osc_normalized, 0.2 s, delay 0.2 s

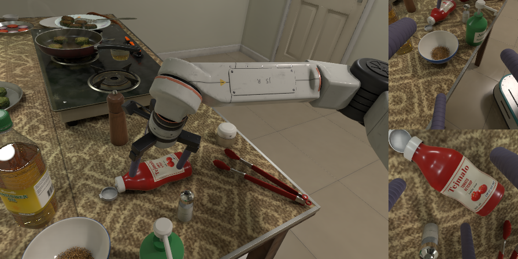R 585 -474 109, 28 -21 -94, 56 -76 33, 116. L 643 -12 240, -21 -89 -39, -97 16 17, 116. Camera 406 -35 553, 16 -79 -60, -96 -26 9

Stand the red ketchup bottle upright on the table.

[0.023, -0.005, -0.155, 0.023, 0.128, -0.017, -1.00, 0.000, -0.001, 0.000, 0.000, 0.000, 0.000, -1.00]
